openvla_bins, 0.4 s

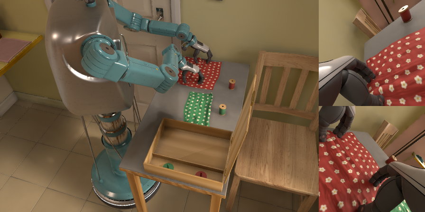R 177 -134 1492, 8 70 71, 99 1 -12, 58, tips 15 10 124, 21 83 126, 4 83 125. L 248 -259 1608, 8 70 71, -100 6 5, 44, tips 15 -18 124, 21 -76 126, 4 -77 125. Base. Camera 993, -7 -70 -71

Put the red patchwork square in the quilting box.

128 128 128 128 128 128 102 129 132 128 128 124 128 128 122 128 128 128 128 128 128 128 61 129 118 126 128 135 126 128 132 127 128 128 128
